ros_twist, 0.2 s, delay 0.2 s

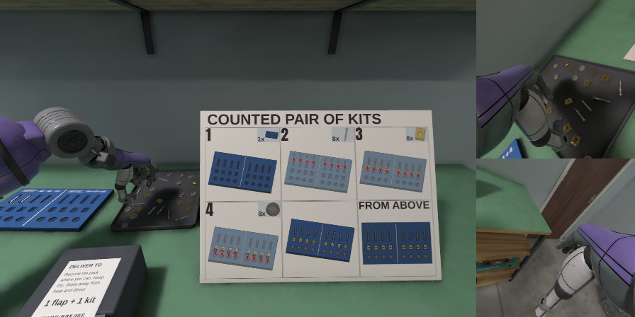R 332 -398 239, 17 0 -98, 98 0 17, 96, tips 15 -12 123, 21 106 124, 4 106 125, -13 107 122. L 347 552 48, 2 1 -100, -92 -38 -3, 23, tips 17 -20 107, 16 -74 107, 7 -44 74, -10 -40 66. Base. Head 45 27. Camera 194 65 369, 63 63 -45, 71 -71 0

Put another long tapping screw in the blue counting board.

right_twist: {linear: {x: 0.000, y: 0.000, z: 0.000}, angular: {x: 0.00, y: 0.00, z: 0.00}}
right_gripper: {position: 0.096}
right_thumb: {thumb_x: 0.000, thumb_y: 0.000, thumb_z: 0.000}
right_index: {index_x: 0.000, index_y: 0.000, index_z: 0.000}
right_middle: {middle_x: 0.000, middle_y: 0.000, middle_z: 0.000}
right_ring: {ring_x: 0.000, ring_y: 0.000, ring_z: 0.000}
left_twist: {linear: {x: 0.006, y: -0.007, z: -0.010}, angular: {x: 0.00, y: -0.02, z: -0.07}}
left_gripper: {position: 0.024}
left_thumb: {thumb_x: 0.000, thumb_y: 0.000, thumb_z: 0.000}
left_index: {index_x: 0.000, index_y: 0.000, index_z: 0.000}
left_middle: {middle_x: 0.000, middle_y: 0.000, middle_z: 0.000}
left_ring: {ring_x: 0.000, ring_y: 0.000, ring_z: 0.000}
cmd_vel: {linear: {x: 0.000, y: 0.000}, angular: {z: 0.00}}
head: {pan: 0.00, tilt: 0.00}
